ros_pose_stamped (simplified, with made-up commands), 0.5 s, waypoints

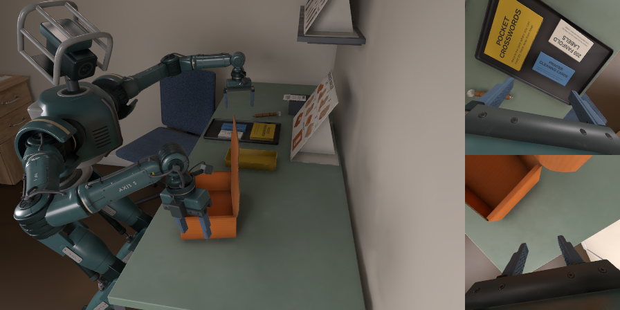R 512 -378 911, 18 3 -98, 93 -33 16, 60. L 517 509 896, 4 -3 -100, -97 -23 -3, 110. Base. Camera 693 -1021 1506, -12 86 -50, 99 13 0
right_pose: {position: {x: 0.5118, y: -0.3775, z: 0.9113}, orientation: {x: 0.812, y: 0.577, z: 0.081, w: 0.039}}
right_gripper: {position: 0.0601}
left_pose: {position: {x: 0.5172, y: 0.5089, z: 0.8960}, orientation: {x: 0.783, y: -0.621, z: 0.024, w: 0.002}}
left_gripper: {position: 0.1100}
base: {forward: 0.0000, left: 0.0000, turn_left: 0.000}

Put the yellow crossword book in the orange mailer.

right_pose: {position: {x: 0.5118, y: -0.3776, z: 0.9112}, orientation: {x: 0.812, y: 0.577, z: 0.081, w: 0.038}}
left_pose: {position: {x: 0.5262, y: 0.5373, z: 0.8959}, orientation: {x: 0.754, y: -0.657, z: 0.006, w: 0.002}}
base: {forward: 0.0002, left: 0.0000, turn_left: 0.000}
